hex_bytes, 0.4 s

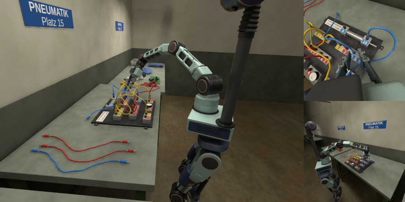R -185 430 1304, -44 81 -38, -66 0 75, 28. Base. Camera 1445, 2 38 93, 100 -4 0

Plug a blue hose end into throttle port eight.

93E96E611800800800CB5800800800
